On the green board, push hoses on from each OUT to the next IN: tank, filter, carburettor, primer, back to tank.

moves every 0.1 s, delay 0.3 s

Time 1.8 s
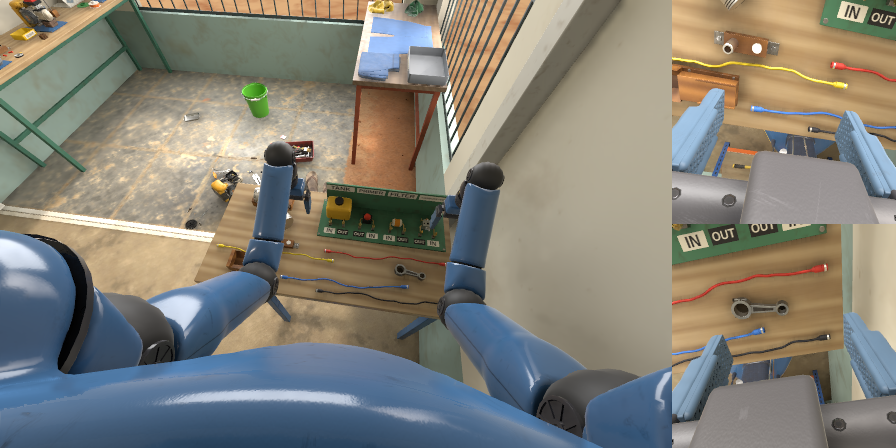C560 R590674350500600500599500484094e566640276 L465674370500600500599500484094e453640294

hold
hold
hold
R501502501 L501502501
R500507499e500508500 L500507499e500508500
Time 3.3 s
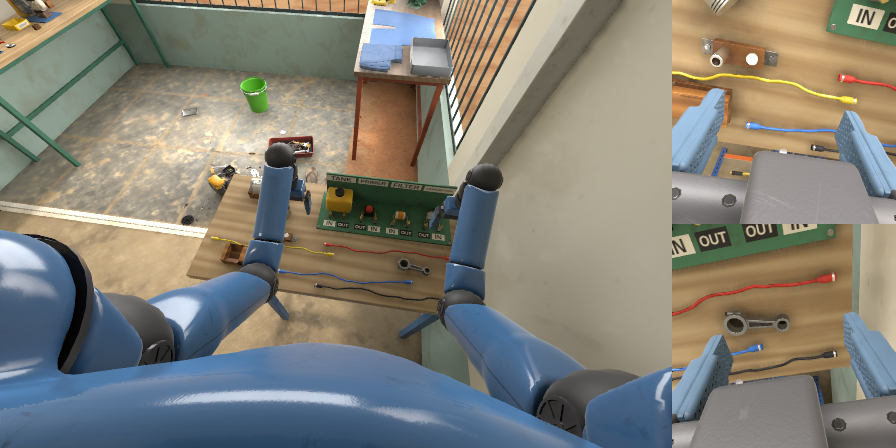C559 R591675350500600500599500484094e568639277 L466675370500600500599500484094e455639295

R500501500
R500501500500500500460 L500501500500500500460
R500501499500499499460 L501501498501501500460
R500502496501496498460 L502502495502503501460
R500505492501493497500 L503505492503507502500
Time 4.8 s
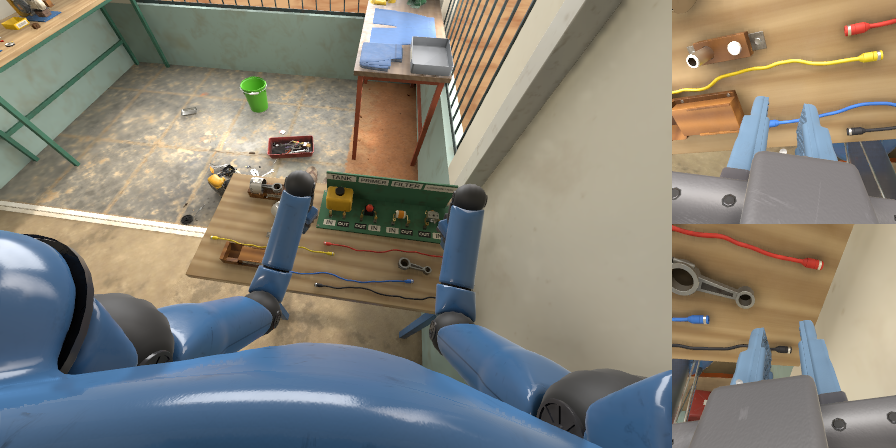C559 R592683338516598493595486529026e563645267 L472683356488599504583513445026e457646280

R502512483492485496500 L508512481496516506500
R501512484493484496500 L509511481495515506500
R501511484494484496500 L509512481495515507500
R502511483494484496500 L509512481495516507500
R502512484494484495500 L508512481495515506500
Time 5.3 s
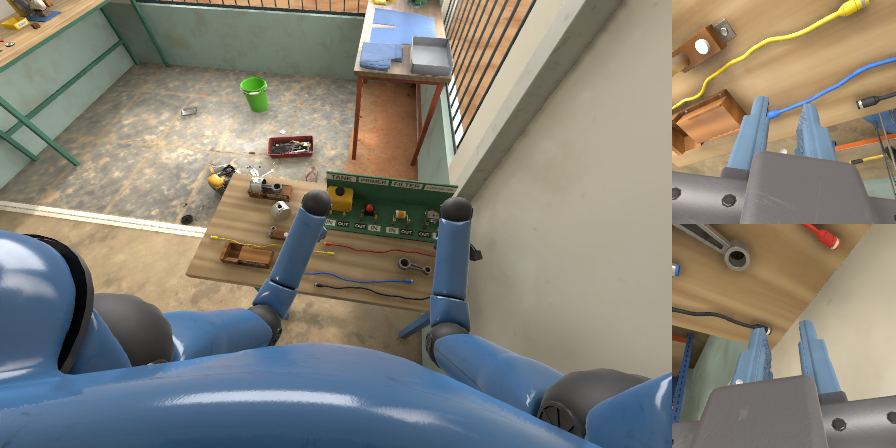C559 R593690329527595484581487558026e561647262 L477690345478597502560516422026e458648273

R502512484494484495500 L508512481495515506500
R502512483494483496500 L509511481495515506500
R501512483494483496500 L509511481494515506500
R501512483495484495500 L509512481494515506500
R502512484495484495500 L509512481495515506500
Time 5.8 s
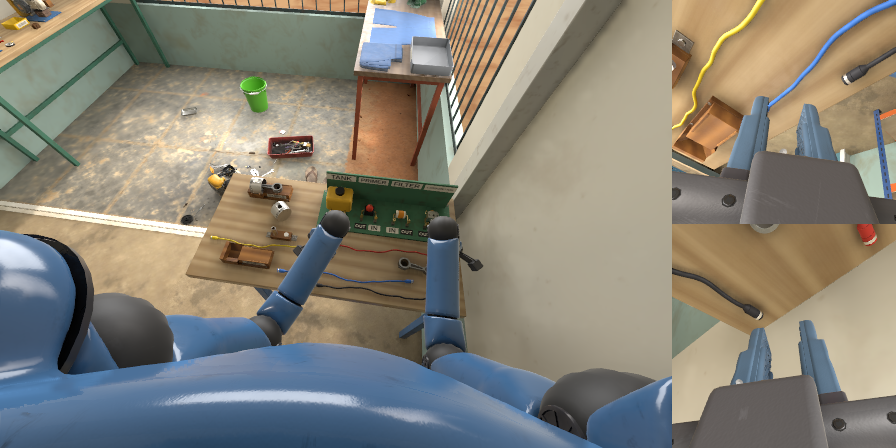C559 R594696321539591483560489579026e558650252 L481696336467594502535514407026e458650267

R502512484494484496500 L509512481495515506500
R502511484494485496500 L508511482494514506500
R502510485495486496500 L507510484495513506500
R501508489497489497500 L506508487496510504500
R500505493498492498500 L504506491497507502500
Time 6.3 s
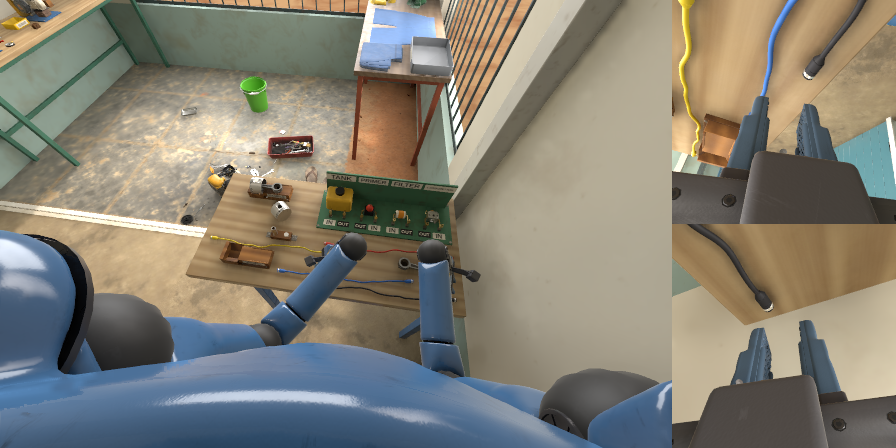C559 R595703311552585489528496596026e555651239 L487703324455589504502506400026e458650263

R500503496498495499500 L502503496499504501500
hold
L500500500
hold
hold
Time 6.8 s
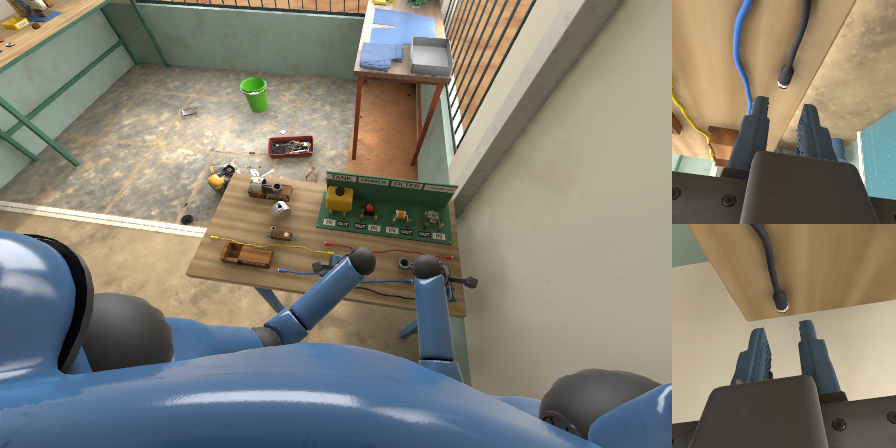C559 R595707306557582493512500599026e555651231 L489706319450586507487500401026e459650262

hold
hold
R499499499 L500499499
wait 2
R500501500 L499500500
R502503500 L498503501
R504506500501501500500 L497507501500501500500
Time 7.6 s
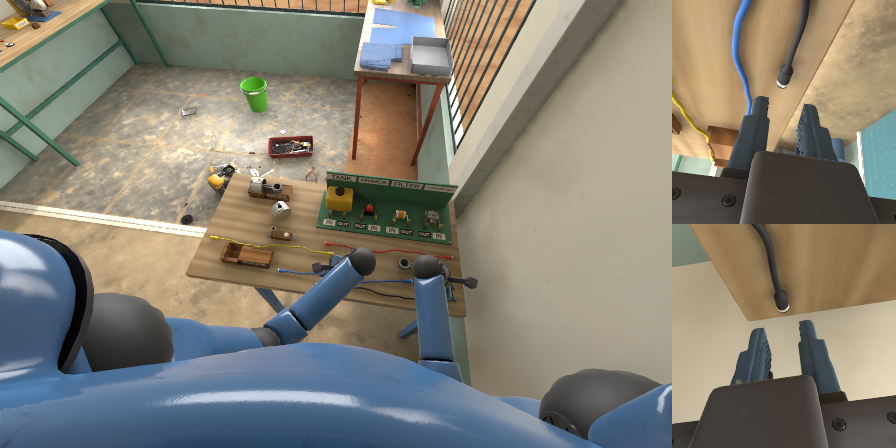C559 R595706306557582493512500599026e555651231 L489706318450587506488500401026e459650261

R506511499 L495512501500502500500
R509515499500501500500 L493517501500503500500
R510516499 L493518502
R509515500 L493516502500501500500
R507513500 L494513501500501500500
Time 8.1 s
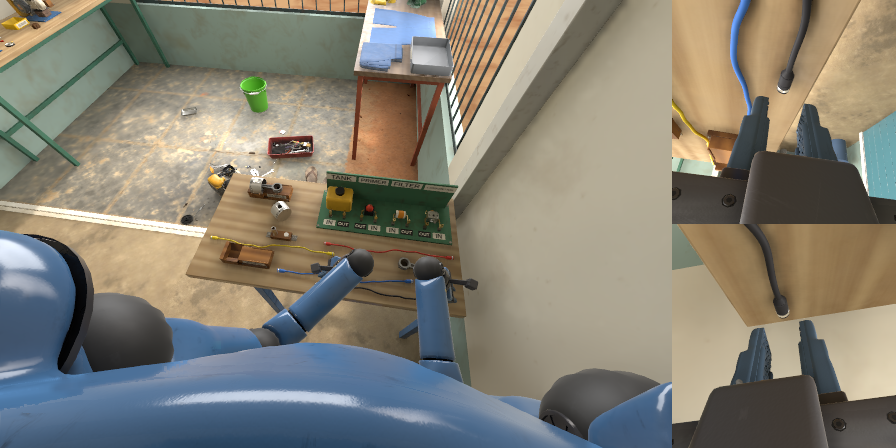C559 R597710306557582493513500599026e554651231 L487710319450587507486500401026e458650261

R505510499 L495510500
R504506499 L496506500
R503503499 L498504501
R501501500
hold
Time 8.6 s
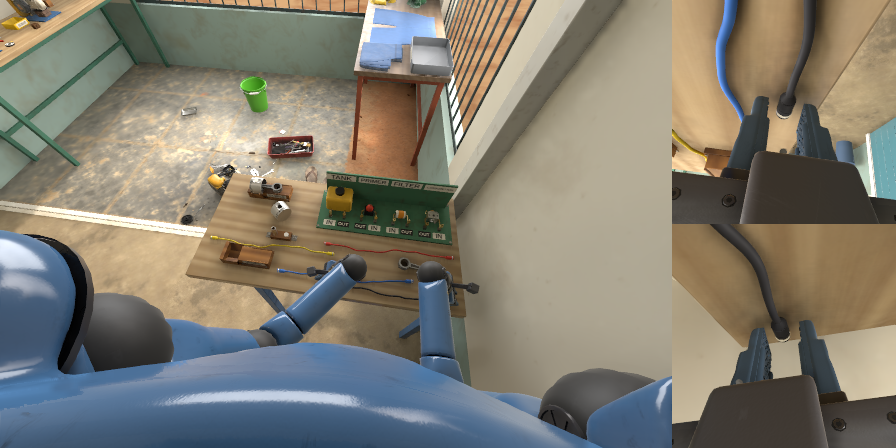C559 R601718305557582492514500599026e554651233 L484718320450586508484500401026e457651260

hold
R500500500500501500474 L500500500500500500474
hold
hold
hold
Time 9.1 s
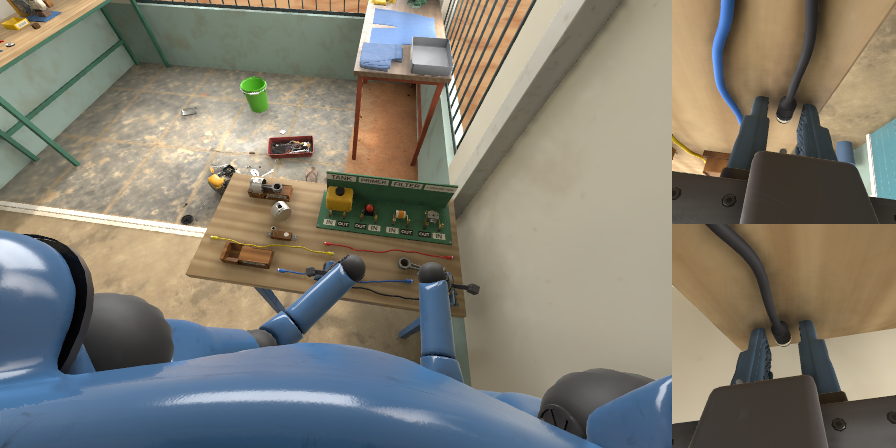C559 R602718305557582492514500599026e555651233 L483719320451587508484500401026e457651260

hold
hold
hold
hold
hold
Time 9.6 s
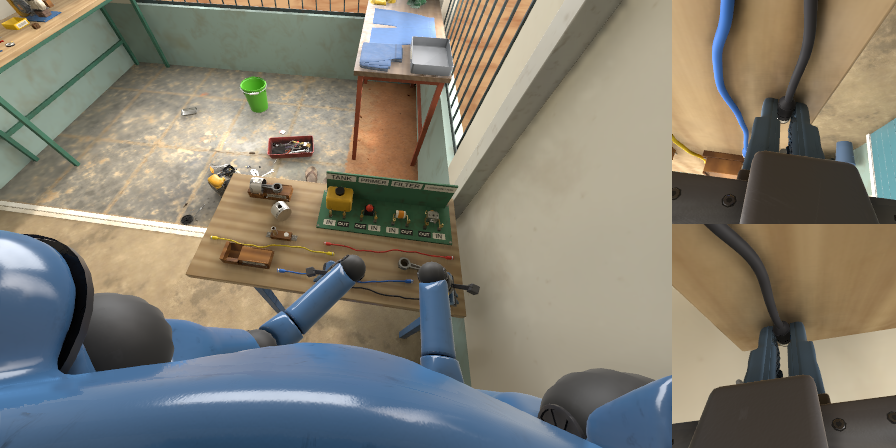C559 R602718305557582492514500599012e555651234 L483719320451587508484500401012e457651260

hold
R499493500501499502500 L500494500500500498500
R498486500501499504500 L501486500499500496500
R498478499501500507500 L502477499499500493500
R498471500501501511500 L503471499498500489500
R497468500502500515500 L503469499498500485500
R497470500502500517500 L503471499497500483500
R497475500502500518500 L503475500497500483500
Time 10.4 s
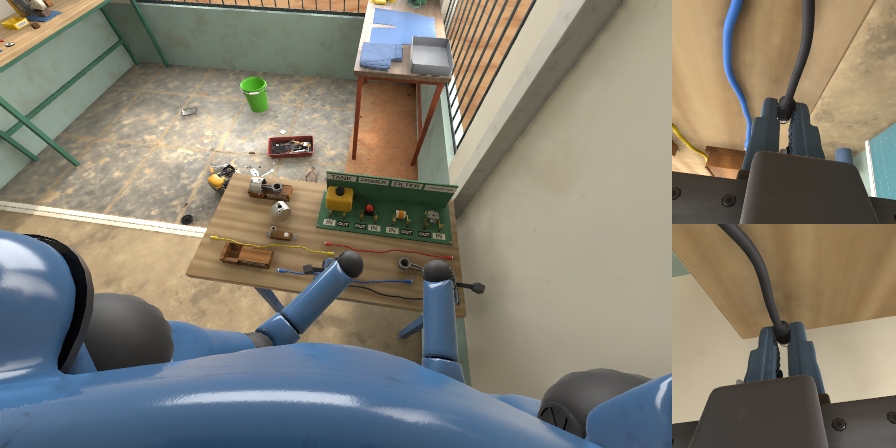C559 R601713305551585494513499599012e554651231 L484713320456590507484500401013e454651258

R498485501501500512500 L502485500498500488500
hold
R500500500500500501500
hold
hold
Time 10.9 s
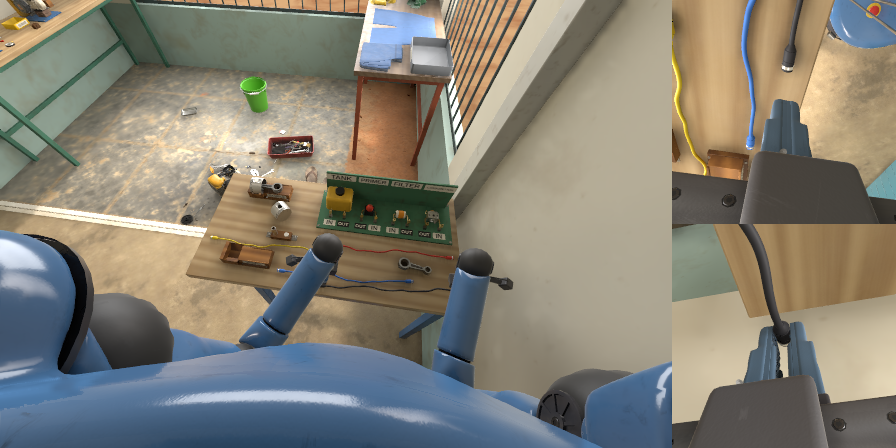C559 R600698305525597497514499599012e554651234 L485699320484599503483500401000e449651253

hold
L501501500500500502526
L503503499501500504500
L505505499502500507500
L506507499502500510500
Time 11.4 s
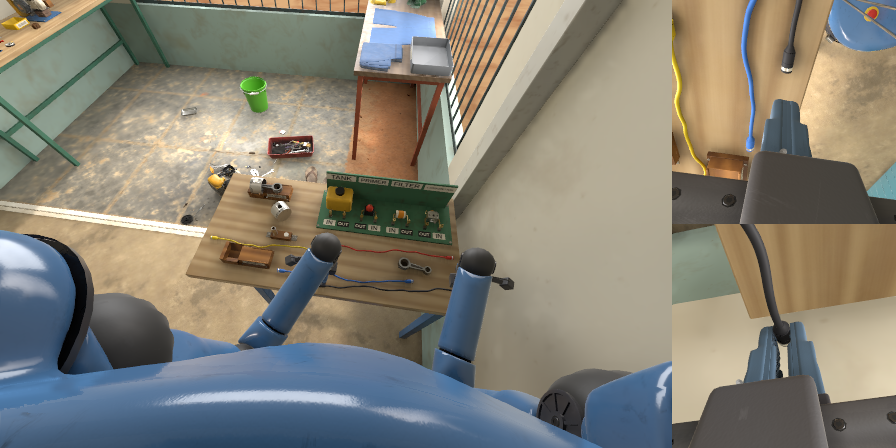C559 R600698305524597497514499599012e554651234 L485699319484599503483500401000e449651253

L507508499502500513500
L507509498502500514500
L507508498502500513500
L507507499502500511500
L505505499501500508500
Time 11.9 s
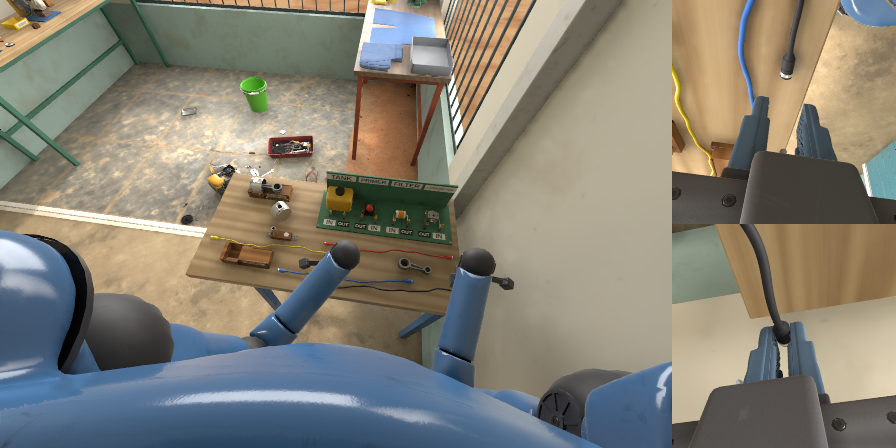C559 R600699305524597497514499599012e554651234 L489703319466594506483500401026e453651257

L503503499500500505500
L501502499
hold
hold
hold
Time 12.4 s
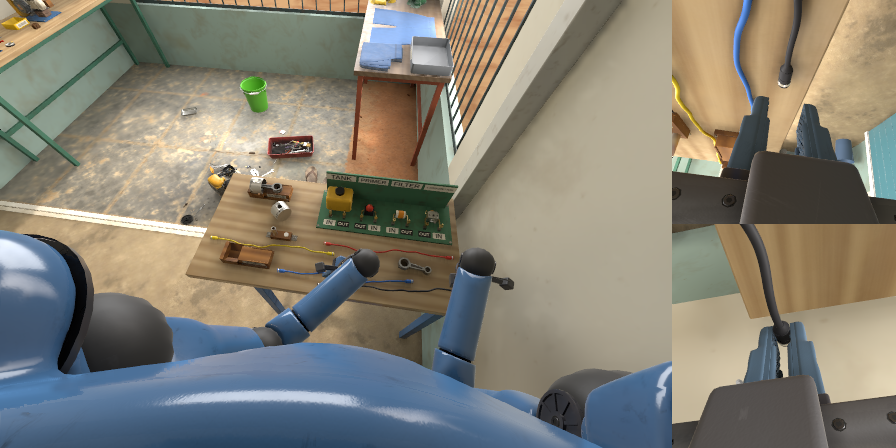C559 R600699305524597497514499599012e554651234 L491706318451587508483500401026e459650261

hold
hold
L501500501
hold
L500500500
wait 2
L498503500500499500500
L496507501
L494512501500498500500
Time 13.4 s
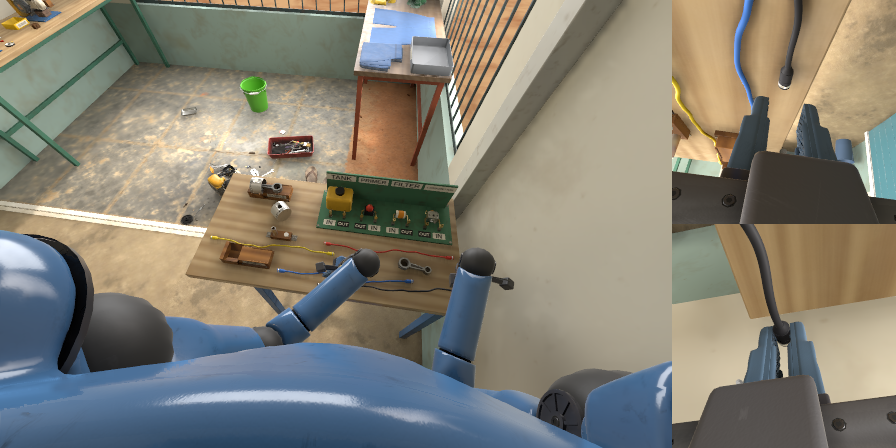C559 R600699305524597497514499599012e554651234 L491706318451587508483500401026e460650262

L493516501
L492518501501498501500
L492517501
L494513501500499500500
L495509501
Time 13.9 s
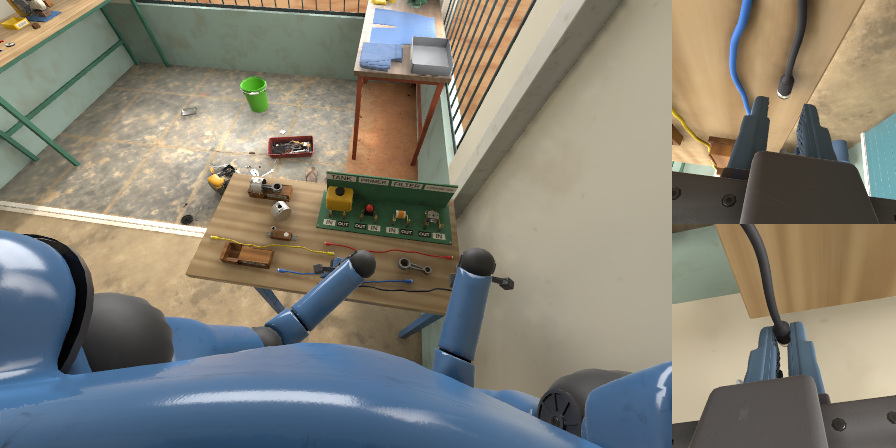C559 R600699305524597497514499599012e554651234 L489711319451587507486500401026e459650262

L497506501
L498504500
hold
hold
L500500500500500500474
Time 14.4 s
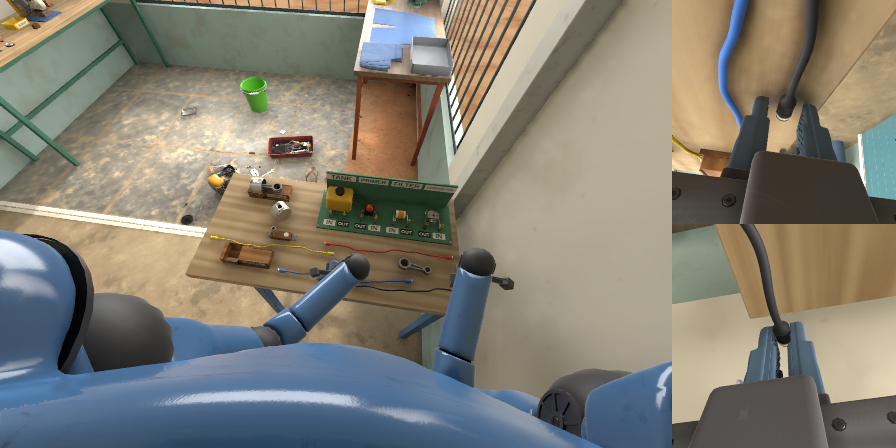C559 R600699305524597497514499599012e554651234 L486718319450586506488500401026e459650262

hold
hold
hold
hold
hold
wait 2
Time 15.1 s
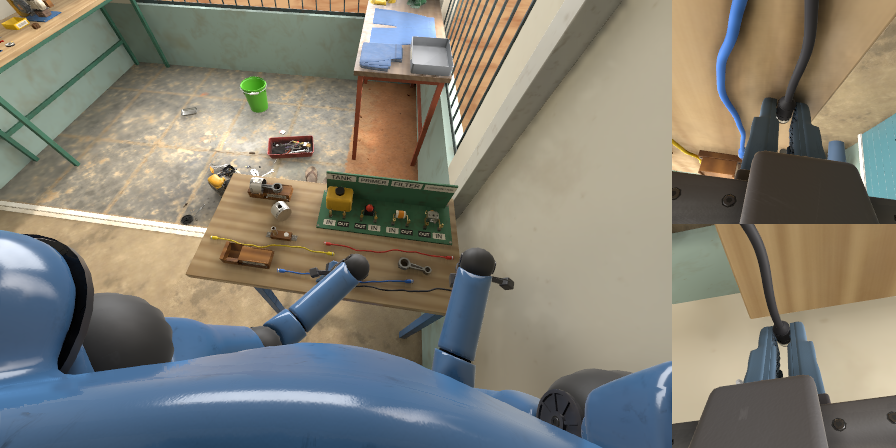C559 R600699305524597497514499599012e554651234 L486719319450586506488500401012e459650262

L500494500500500498500
L501487500500500496500
L502478499499500493500
L502472499498500490500
L502470500498500486500
L503471500498500484500
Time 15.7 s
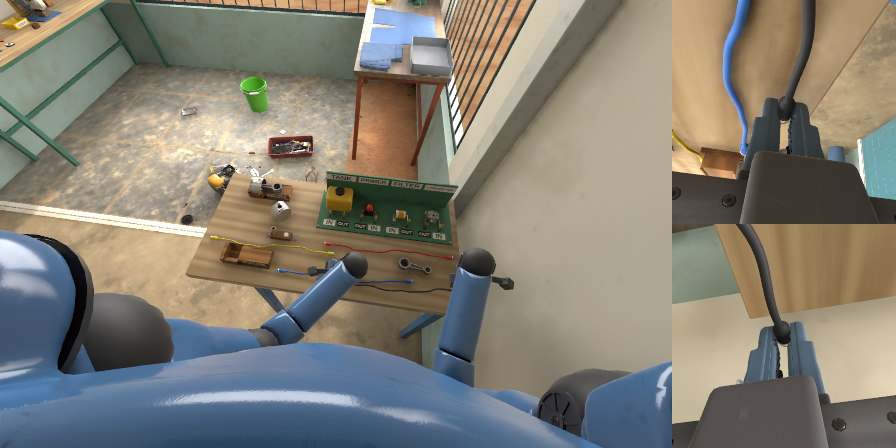C559 R600699305524597497514499599012e554651234 L486715319454589506488500401012e457650261

L503475499498500483500
L503480499498500483500
L504484500498500483500
R499499502500501501500 L504488502499499483500
R496499507502502503500 L504492506500497484500
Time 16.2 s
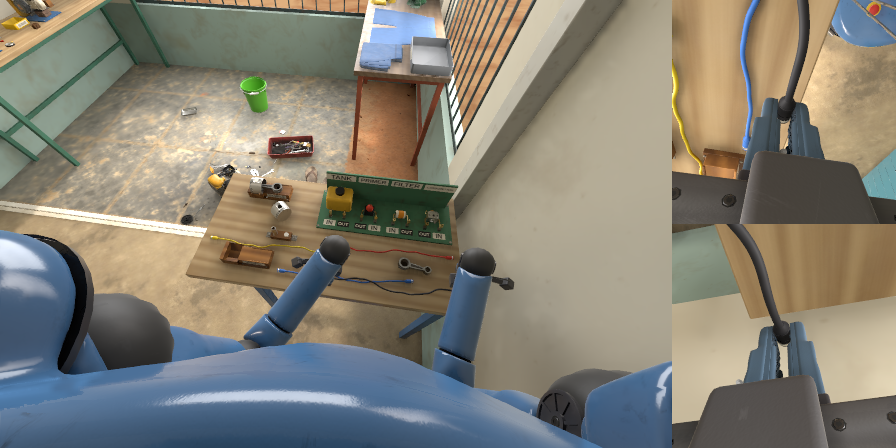C559 R600699305524597497514499599012e554651234 L487701319478598503487500401012e451651255

R493500512504504505500 L505495511501496486500
R489500519506507507500 L507498517503494487500
R486500524507509509500 L507500523504491488500
R485500527508510511500 L507501526504490490500
R484499528509510511500 L507502527504489490500
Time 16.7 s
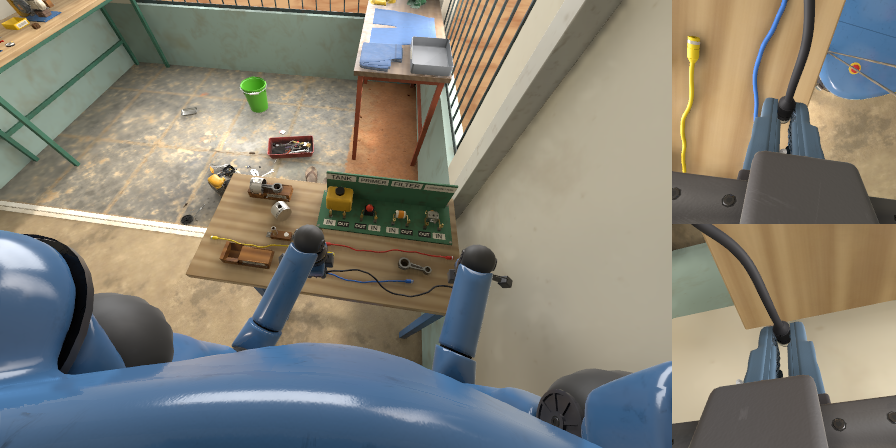C559 R598698309519598500519496598012e555651236 L490694323512599502492503400012e448651252

R484499528509511511500 L507502526505489490500
R483500528509511511500 L507501526505489490500
R484500529509510511500 L508501526505489490500
R484499529509510511500 L507501527505489490500
R484499528509511511500 L507502527505490490500
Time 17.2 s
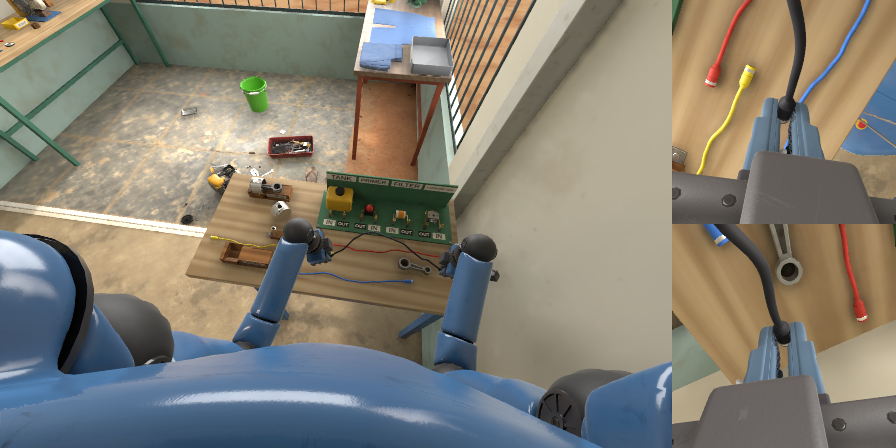C559 R589698325501599514540487591012e558651242 L494695337530594514514510401012e449651254

R484499528509511511500 L507501527505490490500
R484500529510510511500 L507501526505489490500
R484500528510510511500 L507501526505489490500
R484499528509510511500 L507501526505489489500
R484499529509511511500 L507501526505489489500
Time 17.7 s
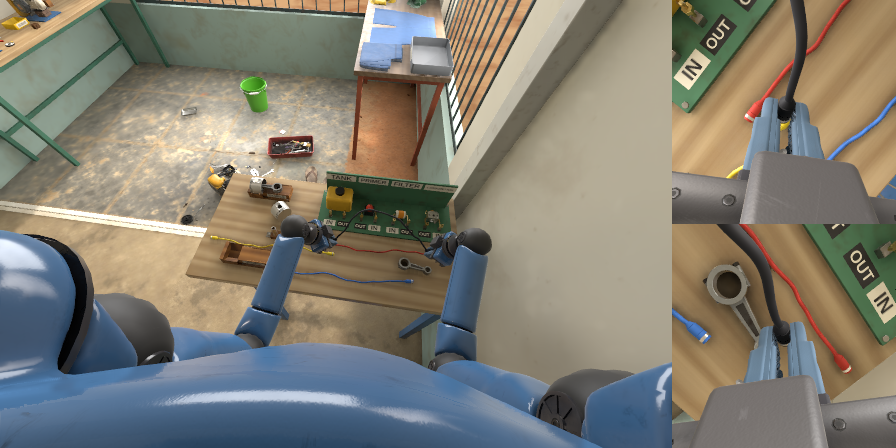C559 R580698341485593533561483578012e560650247 L499696352543585529536513408012e450651258

R484499528509511511500 L507501526505489490500
R483499528509510511500 L507501527504490490500
R484499528509510511500 L508501527504490490500
R484500528509511511500 L507501526505489490500
R484500528509511511500 L507501526505489490500
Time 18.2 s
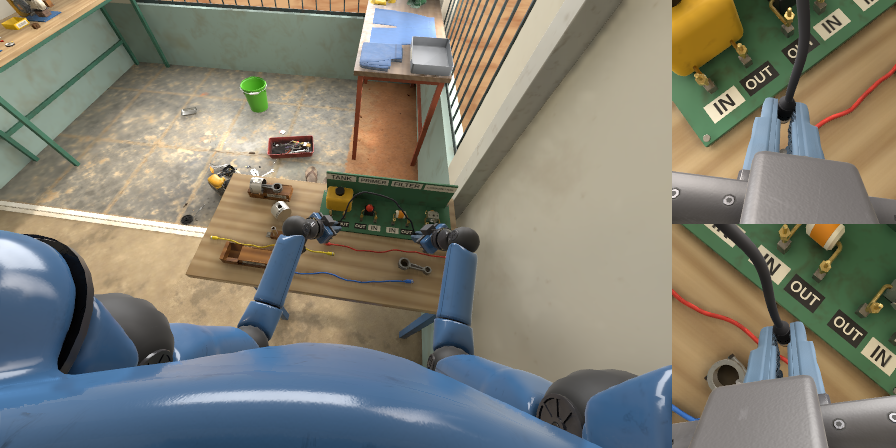C559 R571698357475582552578485560012e560650250 L503697367551572546557511419012e451651262

R484500528509510511500 L507501526505490490500
R485500526508509510500 L507502524504490491500
R487502523507508508500 L506504521504491492500
R491504517506507506500 L505505516503493494500
R494505510504504504500 L503506509502496496500
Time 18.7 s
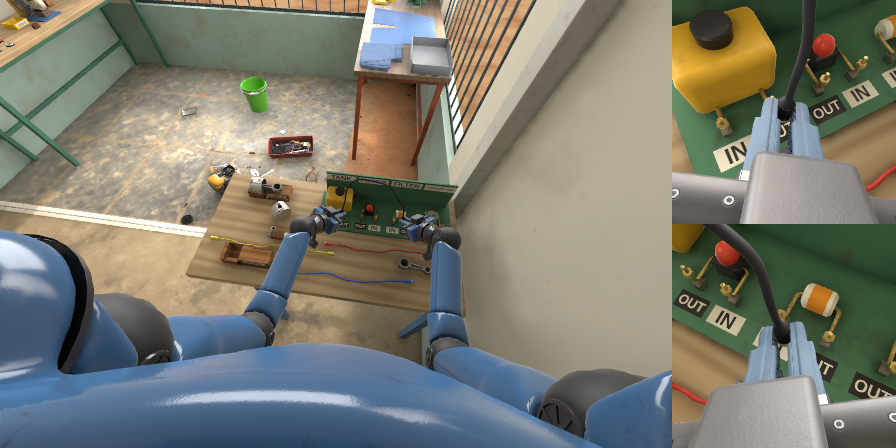C559 R563698372472567569590494543012e560649255 L507698381553559561573505431012e454650270

R497505504502502502500 L501505504501498498500
R499504501 L500505500
R499502499
R499501499
hold
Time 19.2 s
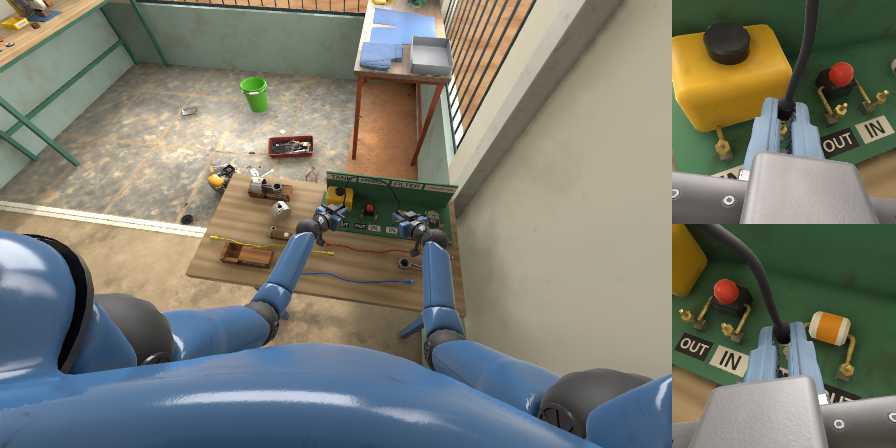C559 R559701380473557578595500532012e559648258 L509701388551550570580500440012e456648275

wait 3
R501499500
hold
hold
R500500500
hold
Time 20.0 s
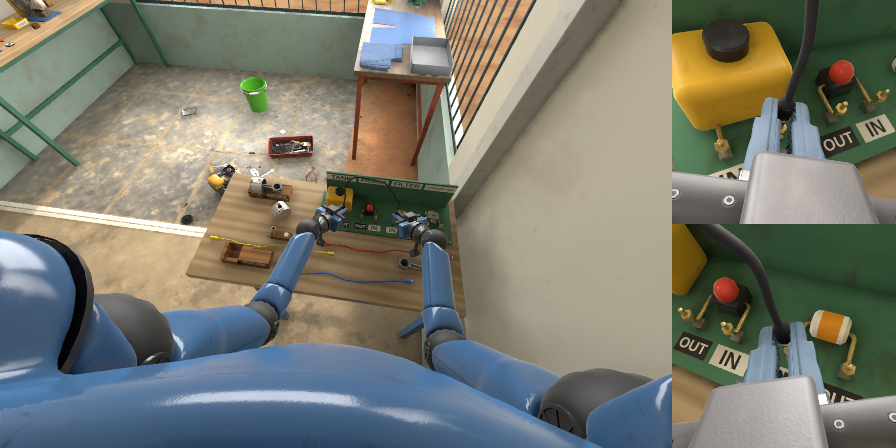C559 R559701380473557578595500533012e559648259 L509702388551550569580500440012e456648275

hold
R500502500 L500502500
R500504499 L501504500
R500505499 L501506500
R501507500 L501507500499500500500
R501507500 L500507500
R500507500 L500507501
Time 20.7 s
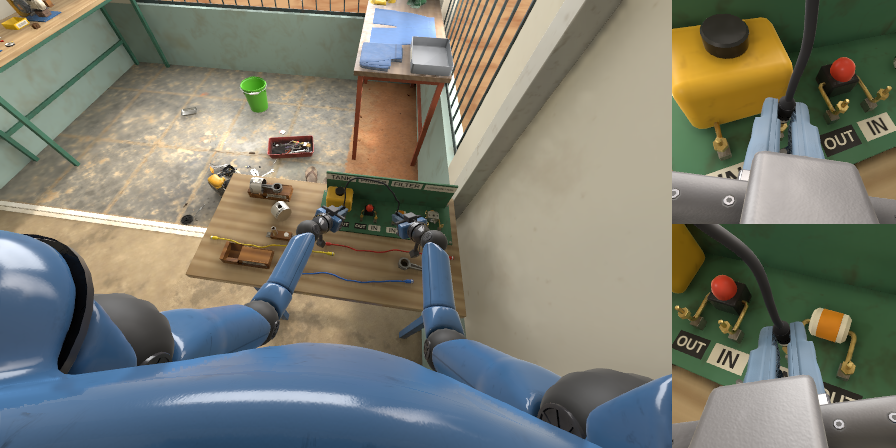C559 R559703380473557577595500533012e560648259 L509703388551550569580500440012e456648275

R500506500 L500506500
R500507500499500500500 L500508500
R500506500
hold
hold
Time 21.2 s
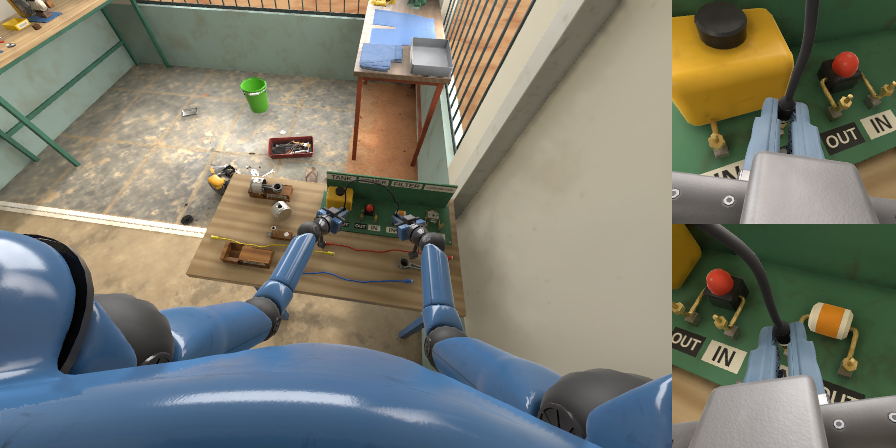C559 R559705381473556578595500533012e560648261 L510706389552550569580500440012e457647278

R500508500 L499511500
R500512500498500500500 L499517499498500501500
R500516499497500499500 L499520499497500502500
R501521499495500499500 L499525499495500503500
R501525499494500499500 L498526499
R501528498 L498525499
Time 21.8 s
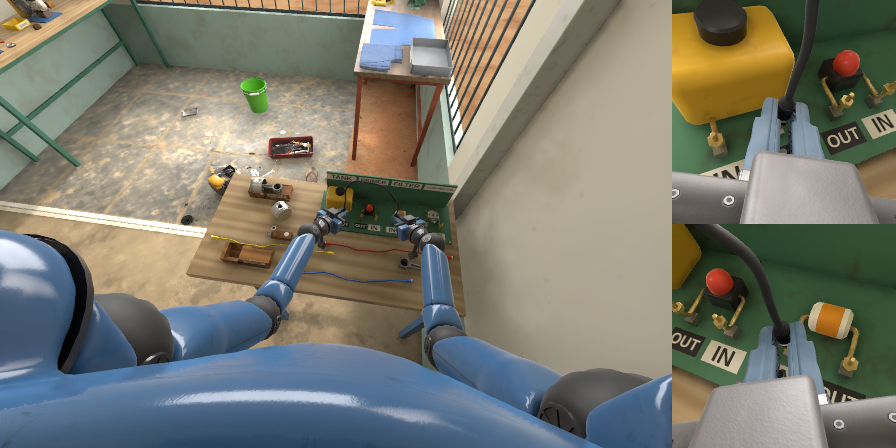C559 R559706382473556579595500533012e560648262 L510707390552549570580500440012e457647280

R501528498493500498500 L498524499
R501525498 L498524499494500504500
hold
hold
hold
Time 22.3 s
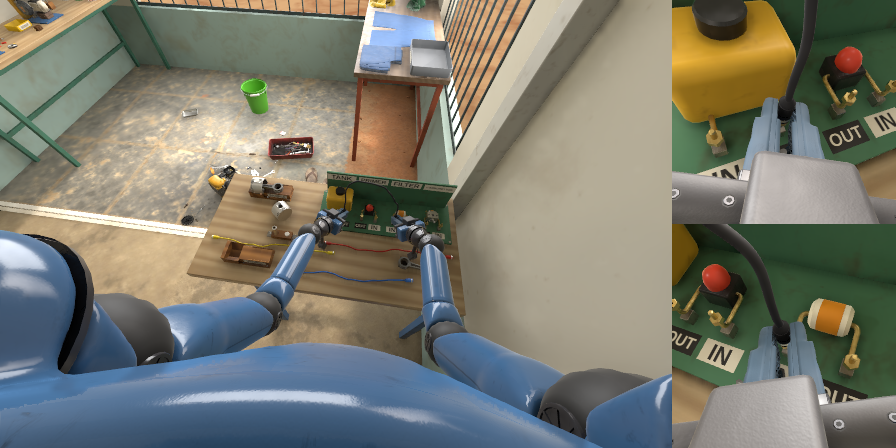C559 R560708383473555579595499532012e561647266 L511708392552548570580500440012e458647283

R501522498494500499500 L499521499495500503500
R500518499 L499517499
R500512499495500499500 L499511499496500502500
R500505499496500500500 L499505500497501501500
R500501500497500500500 L499501500498501501500
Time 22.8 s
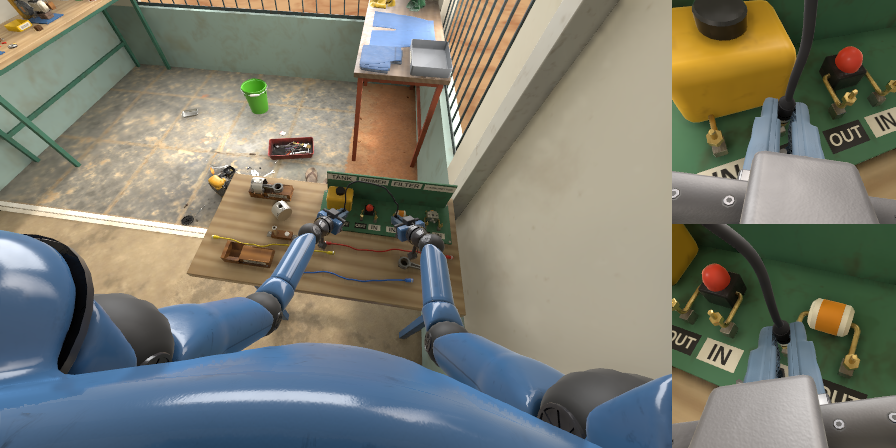C559 R560708383473555579595499532012e561647265 L511708391552549570580500441012e458647283

R500498500499500500500 L499498500499500501500
hold
L500498500
hold
hold
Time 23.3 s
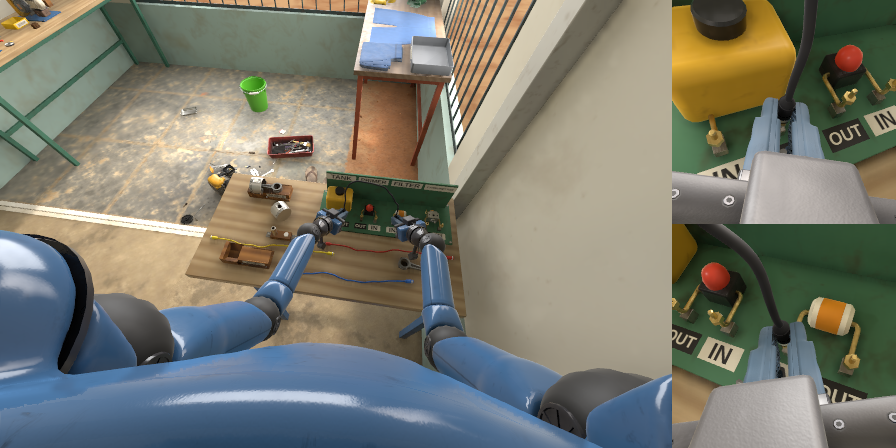C559 R559707380473557577595500533012e560648260 L510707388552551569580500440012e456647277

R500498500500500500514 L500498500500500500514
hold
hold
hold
hold
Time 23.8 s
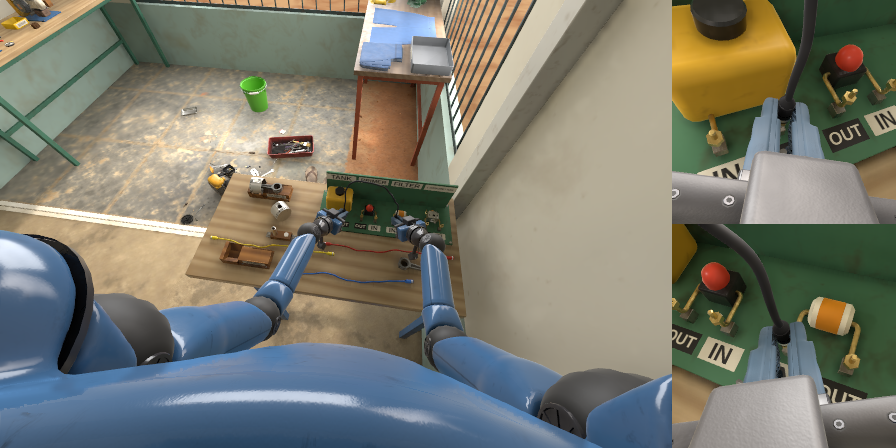C559 R559707380473558577595500533012e560648260 L510708388552551569580500440012e457647277

hold
R500500497 L498500498
R502497495 L496498495
R504494491499499499500 L495495492500500501500
R506492488498498497500 L494492489499502503500
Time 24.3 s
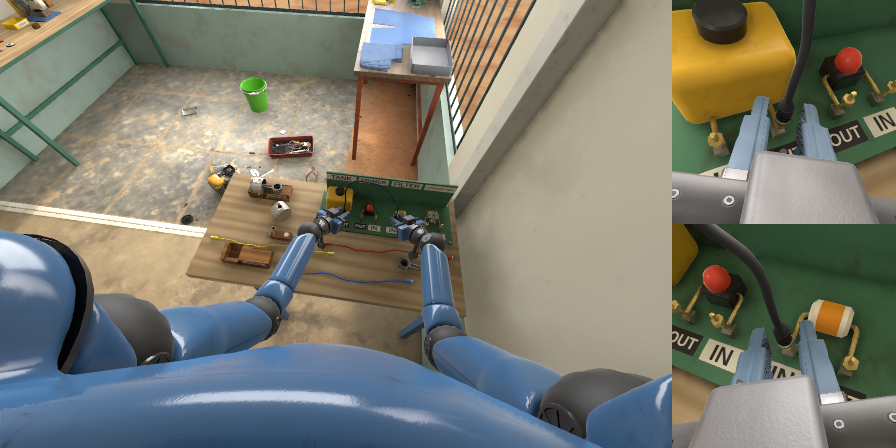C559 R559707380473557577595500533026e560648261 L510707389552551569580500440026e457647278

R509491486497497495500 L494491488498504506500
R511491487494495493500 L494492488496505509500
R512493489492493490500 L495494490494506512500
R514495490491492488500 L496495492494507514500
R515495490490492488500 L497494493494507515500
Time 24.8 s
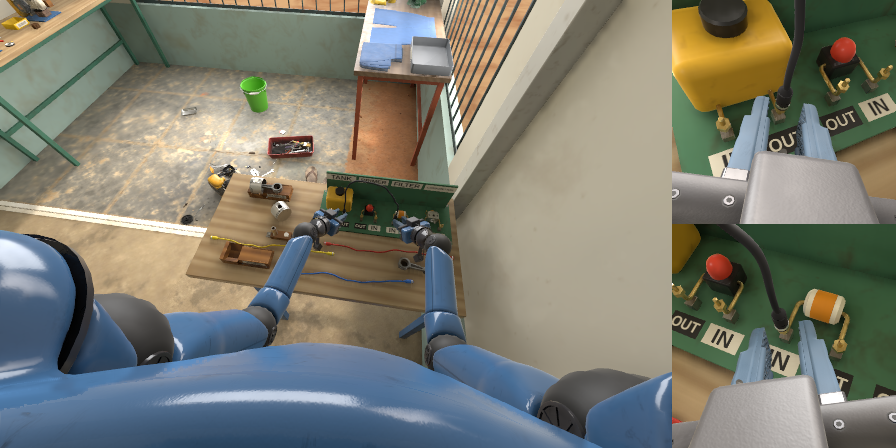C559 R561704376473560575594498535026e560649255 L507704385551554567579502438026e455649272

R514494490490492488500 L497494492493507516500
R514494490490492487500 L497494491493508516500
R515494490490492487500 L497494491493508515500
R514494490490492488500 L498494492493508515500
R514495490489492488500 L498494492493508515500
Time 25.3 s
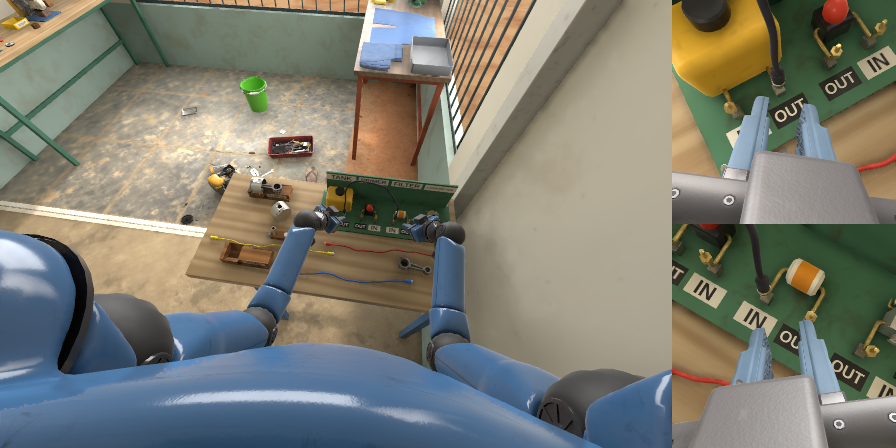C559 R569700369479578559585486550026e561648257 L504700379541574553567515427026e455649272

R514495490489491488500 L497494492493508515500
R514494491490491487500 L497495491493508515500
R514494490490492487500 L498494492494508515500
R514494490490492488500 L497494492494507516500
R514494490490492488500 L497494492493507516500
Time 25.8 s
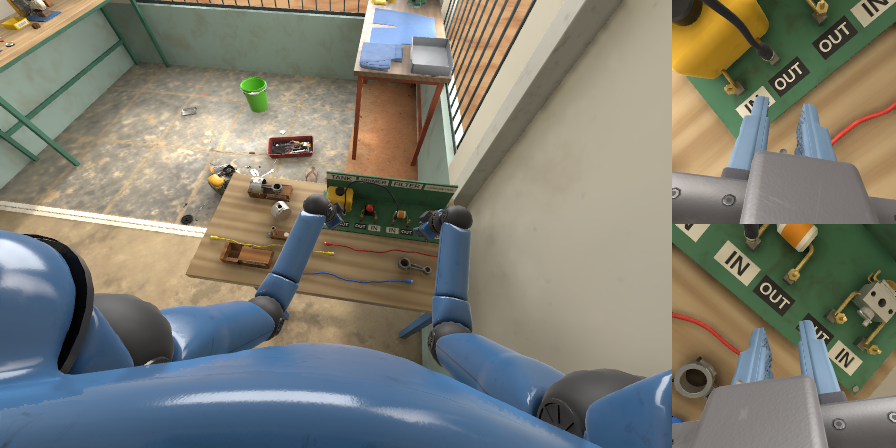C559 R577697363491592539571479567026e562647263 L503697374524590537549522416026e459647278

R514495489490492488500 L498494491493508515500
R514495490490492487500 L497494491493508515500
R514494491490492487500 L497494492493508515500
R514494490490492488500 L497494492493507515500
R514494489490492488500 L497494491493507515500
